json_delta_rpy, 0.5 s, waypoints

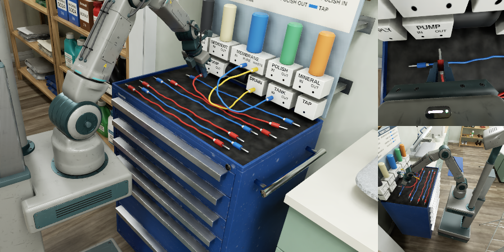R 651 175 55, 50 8 -86, 16 -99 0, 14. Base. Camera -207 -839 588, 54 67 -51, 81 -58 8

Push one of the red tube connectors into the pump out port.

{"arm": {"position": {"x": 13.2, "y": -1.0, "z": -3.8}, "rotation": {"roll": 0.0, "pitch": 0.1, "yaw": -2.5}, "grip": 0.00}, "base": {"forward": 0.1, "left": 0.0, "turn_left": 0.0}}
